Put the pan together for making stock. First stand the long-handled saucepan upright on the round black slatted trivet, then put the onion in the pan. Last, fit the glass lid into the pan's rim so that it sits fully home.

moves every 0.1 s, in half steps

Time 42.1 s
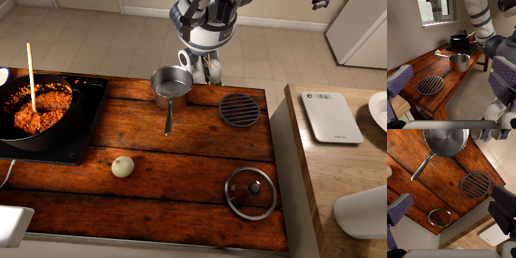C560 R514576371500600500575500566120e533547428 L608590446413507451452507587120e649595541

hold
R498504500502506500500
R494510503504514498500
R488516503506522495500
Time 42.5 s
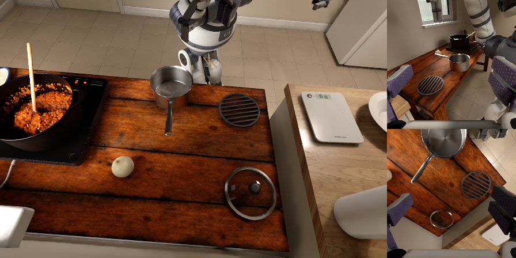C560 R513577371501600501579498561120e533548428 L608590446413507451452507587120e649595541

R484522505507530493500
R480526506509538491500
R480528506509540491500
R480526506509540493500
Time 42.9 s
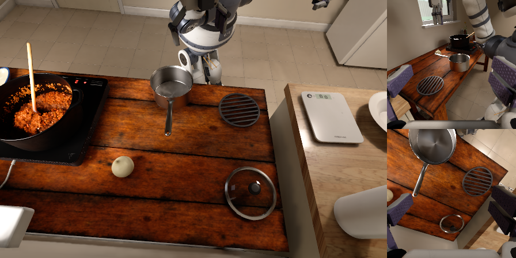C560 R509582372508599506592490539120e532548426 L608590446413507451452507587120e649595541

R482526506509538493470
R480526506509538493500e502506482
R480526506509540493500e500506480
R480526506509538493500e498506482
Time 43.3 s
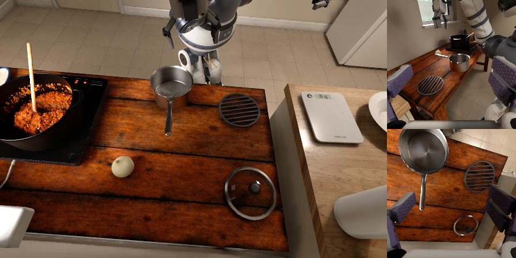C560 R506587373515598509598483512102e532549423 L607590446413507451452507587120e649594541

R482528506509538493500e496506482
R480526506509538491500e494504482
R480526506509540491500
R480526506509540493500
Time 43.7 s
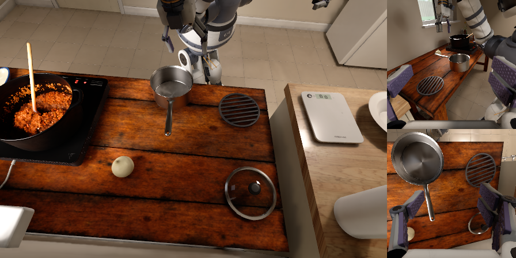C560 R502593375524596510596478484090e531549420 L607590446413507451452508587120e649595541

R482528504509540493500
R482528504509538493500
R480526506509538493500
R480526506509538493500e494508476
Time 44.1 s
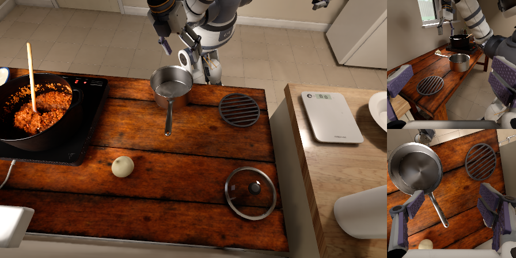C560 R498598375532594509587475457090e530550416 L608590446413507451452507587120e649595541

R480526506509540493500
R480528504509538493500
R480528504509540491500
R480526506511538491500
